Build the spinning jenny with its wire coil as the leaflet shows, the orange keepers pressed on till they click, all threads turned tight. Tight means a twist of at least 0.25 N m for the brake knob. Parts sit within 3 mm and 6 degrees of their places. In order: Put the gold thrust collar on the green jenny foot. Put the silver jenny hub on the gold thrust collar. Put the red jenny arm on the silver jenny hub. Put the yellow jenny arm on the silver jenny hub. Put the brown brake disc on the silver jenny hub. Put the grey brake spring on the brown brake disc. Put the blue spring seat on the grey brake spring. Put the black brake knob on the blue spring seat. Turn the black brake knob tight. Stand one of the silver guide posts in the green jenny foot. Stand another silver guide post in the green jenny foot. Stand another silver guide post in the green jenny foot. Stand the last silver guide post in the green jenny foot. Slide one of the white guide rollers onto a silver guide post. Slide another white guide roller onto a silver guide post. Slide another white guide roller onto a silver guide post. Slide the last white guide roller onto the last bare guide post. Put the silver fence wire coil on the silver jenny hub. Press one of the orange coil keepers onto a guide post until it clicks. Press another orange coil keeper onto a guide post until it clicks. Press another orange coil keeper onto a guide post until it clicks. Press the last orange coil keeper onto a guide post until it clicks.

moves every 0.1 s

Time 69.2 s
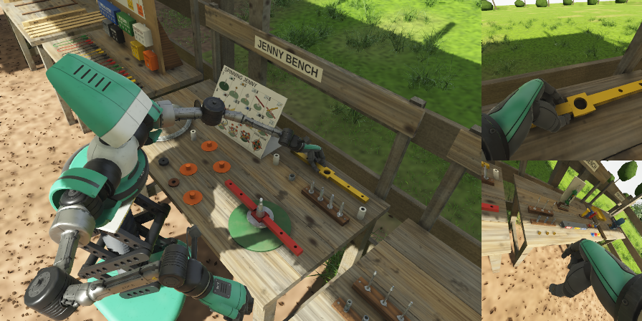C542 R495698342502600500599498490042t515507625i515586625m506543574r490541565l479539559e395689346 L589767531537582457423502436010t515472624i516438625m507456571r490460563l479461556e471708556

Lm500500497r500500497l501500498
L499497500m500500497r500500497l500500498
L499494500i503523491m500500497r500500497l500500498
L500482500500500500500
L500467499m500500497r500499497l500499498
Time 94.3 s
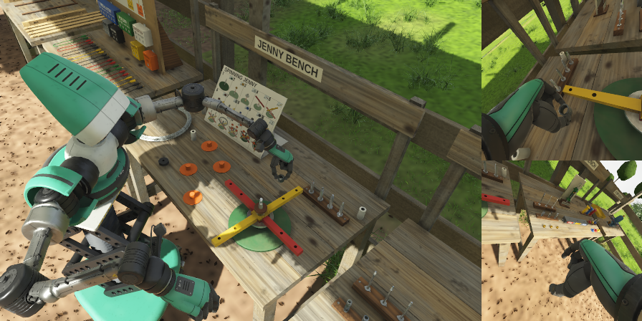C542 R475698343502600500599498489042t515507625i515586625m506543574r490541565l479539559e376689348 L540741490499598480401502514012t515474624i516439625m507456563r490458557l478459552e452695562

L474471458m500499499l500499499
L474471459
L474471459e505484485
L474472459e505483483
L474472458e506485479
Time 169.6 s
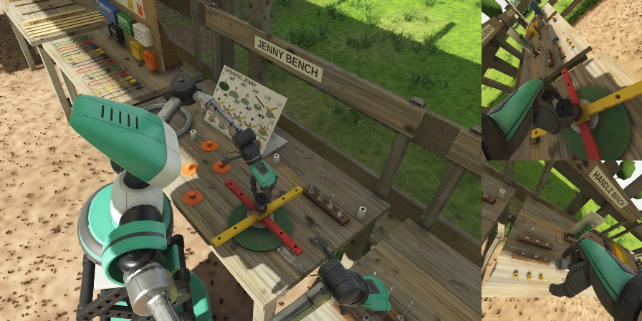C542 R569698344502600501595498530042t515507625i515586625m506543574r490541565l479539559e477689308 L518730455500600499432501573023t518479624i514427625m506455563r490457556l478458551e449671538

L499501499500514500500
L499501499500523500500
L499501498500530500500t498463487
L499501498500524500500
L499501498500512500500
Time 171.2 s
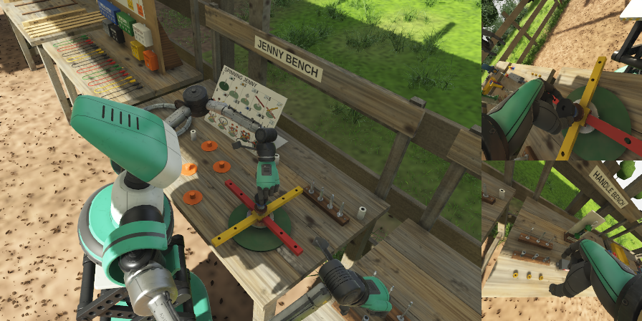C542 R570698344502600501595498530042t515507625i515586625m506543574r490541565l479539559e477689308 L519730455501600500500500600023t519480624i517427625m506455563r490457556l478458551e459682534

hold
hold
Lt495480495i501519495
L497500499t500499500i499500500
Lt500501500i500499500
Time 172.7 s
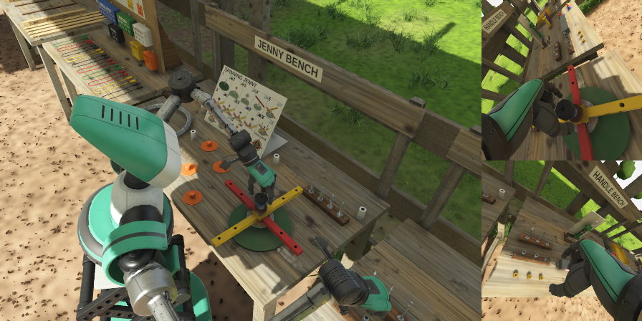C542 R570698344502600501595498530042t515507625i515586625m506543574r490541565l479539559e477690308 L518730454500600500416500554040t515491624i516415626m506457573r490459564l478460558e448667536

L501498500500456500500
L502487501500469500500m500500501e504479484
L506475502500484499500r500501501l500501501e498484491
L519474509500491500500e500491494
L535482516500490500500e508496492
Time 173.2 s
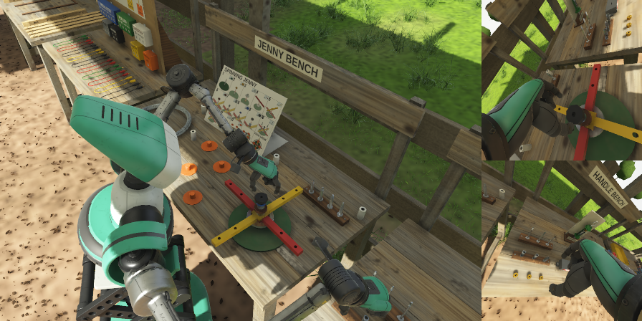C542 R569698344502600501595498530042t515507625i515586625m506543574r490541565l479539559e477690308 L523722457500600500401500516040t515491624i516415626m506457574r490460566l478461560e449658530

L546496521500488500500e516500489
L551507522500487499500e521504486
L552513522500486499500e524507485
L551515523500486499500e526510483
L551514523500486499500e526510481
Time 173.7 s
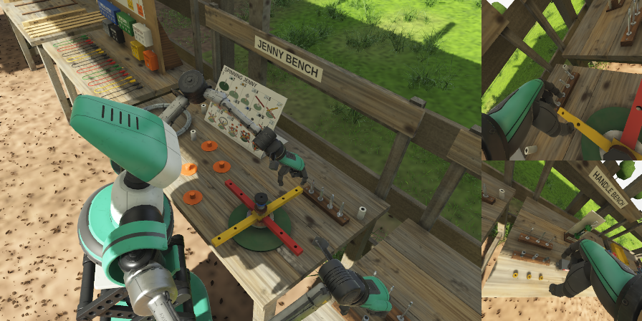C542 R570698344502600501595498530042t515507625i515586625m506543574r490541565l479539559e477689308 L549726468500600500400500493040t515491624i516415626m506457574r490460566l478461560e459660523

L551515523500486499500e527511478
L551514523501485499500
L551515523501485499500
L550517522500486498500
L547520520500487498500
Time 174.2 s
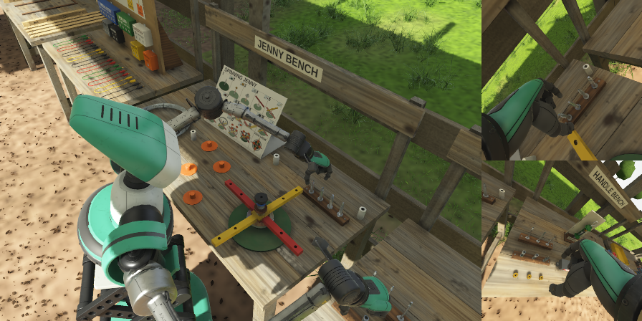C542 R570698344502600501595498530042t515507625i515586625m506543574r490541565l479539559e477689308 L574733479501600500405501468040t515491624i516415626m506457574r490460566l478461560e473669511

L532524514500491499500
L516526507e513517486
L505518502501499499500
L501507501
hold
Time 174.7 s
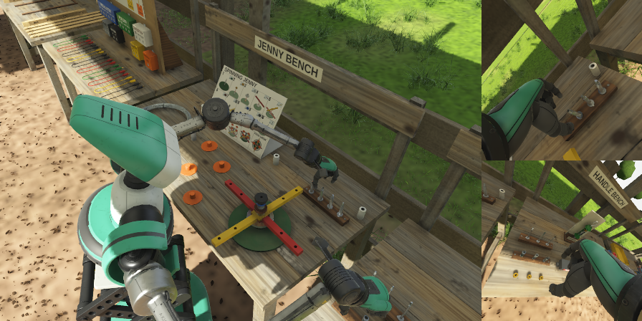C542 R570698344502600501595498530042t515507625i515586625m506543574r490541565l479539559e477689308 L581742482501600501407501463040t515491624i516415626m506457574r490460566l478461560e479677505

hold
hold
L499509500t500495500i500505500
L498517499
L498524499
L499523500t500496500i500505500
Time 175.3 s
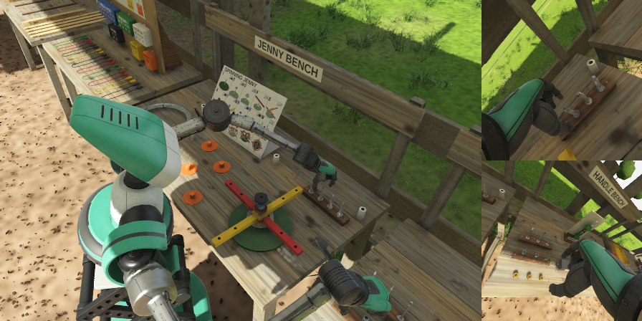C542 R570698344502600501595498530042t515507625i515586625m506543574r490541565l479539559e477689308 L580746482502600501407502463034t515487624i516420626m506457574r490460566l478461560e480679505

L500519500
L500513500t500497500i500505500
L500506500t500496500i499505500
Lt500496500i499505500
Lt500496500i500506500
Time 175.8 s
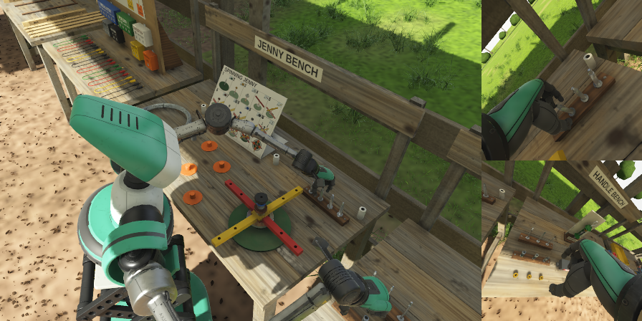C542 R570698344502600501595498530042t515507625i515586625m506543574r490541565l479539559e477689308 L580753482502600501407502463024t515481624i515427626m506457574r490460566l478461560e481682505

Lt500496500i500506500
Lt500496500i500506500
Lt500496500i500506500
Lt500496500i500506500
Lt500495500i501506500
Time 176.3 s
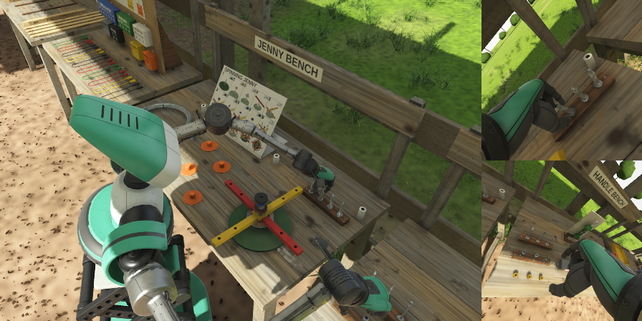C542 R570698344502600501595498530042t515507625i515586625m506543574r490541565l479539559e477689308 L580753482502600501407502463014t515476624i515436626m506457574r490460566l478461560e481682505

Lt500495500i501506500
Lt500495500i501506500
Lt499495500i500506500
Lt499495500i500507500
Lt500495500i501507499
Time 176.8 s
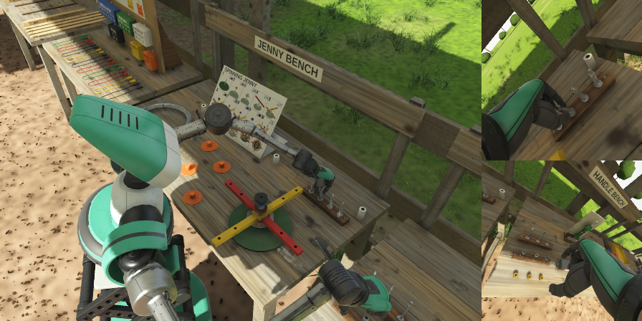C542 R570698344502600501595498530042t515507625i515586625m506543574r490541565l479539559e477689308 L581753482502600501407502463003t515469625i516444626m506457574r490460566l478461560e481682505

Lt501498500i501504499
Lt501493498i501508497m500500499r500500499l501499499
Lt501487496i502513495m500500497r500500497l501500497
L500499500t501484495i502515494l501500497
L500495500i503515494m500500497r500500497l501500497
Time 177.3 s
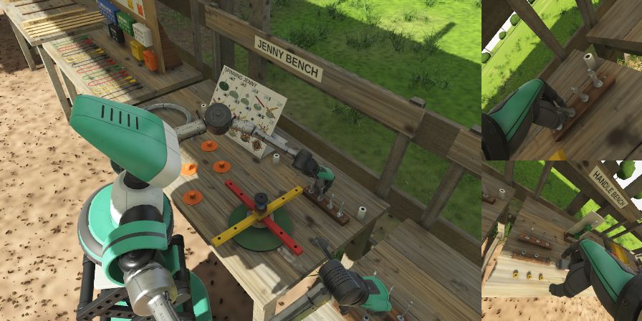C542 R570698344502600501595498530042t515507625i515586625m506543574r490541565l479539559e477689308 L581753482502600501407502463001t515467625i516446626m506457572r490460564l479461558e481682505

L499483499t502484495i503516494m500500497r500500497l501500497e497489500
L498470499500499499500m500500497r500500497e495482501
L492457495500498500500m500500497r500500497l500500498e493476502
Re500500500 L484451490500497500500t502485495m500500497r500500497l500500498e489472505
L473457480499495500500e486470506
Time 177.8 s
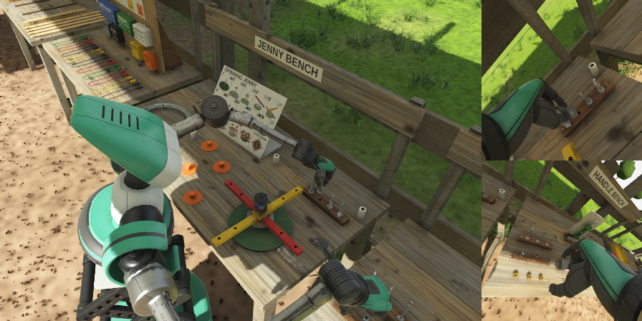C542 R570698344502600501595498530042t515507625i515586625m506543574r490541565l479539559e477690308 L578738480502600501408502461000t515467624i517446626m506457567r491460559l479461554e478673506

L463469473499493500500m500500497r500499498l500499498e485468503
L456484468500492501500
L454493466500492501500
L452499465500491501500t503485495m500499498r499499499l500499499
L452500465500491501500e493482490
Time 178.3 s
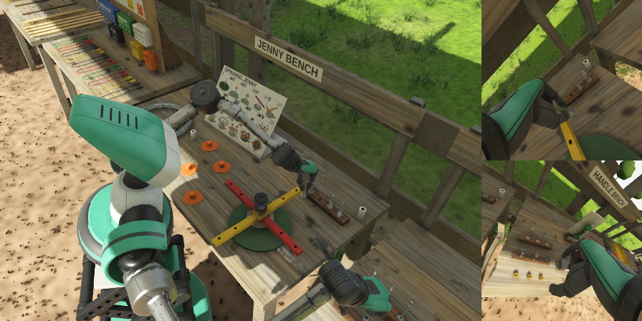C542 R570698344502600501595498530042t515507625i515586625m506543574r490541565l479539559e477689308 L557730464502600500414502449000t515467624i517446626m506456564r490459557l479460552e471660507

L452500465500491501500e494482486
L452500465500491501500m500499499r500498499l500499499e495484485
L452499465500491500500e500492487
L451500465500491501500e503497488
L450499467500491501500
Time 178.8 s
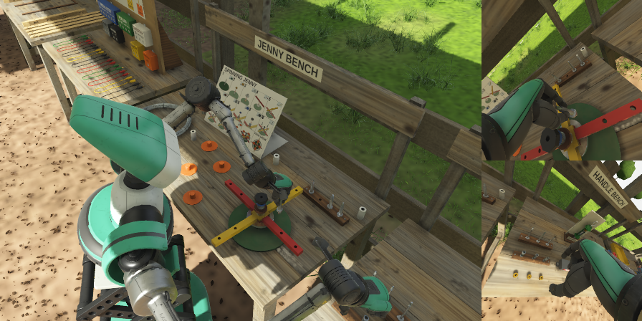C542 R570698344502600501595498530042t515507625i515586625m506543574r490541565l479539559e477689308 L533729447502600501423503436001t515466624i517446626m506455562r490457556l478458551e470654500

L449498471500491501500
L446495478499491501500
L444492485499491501500e491486491
L443492492500491501500e489485493
L446495495500491501500e490487494
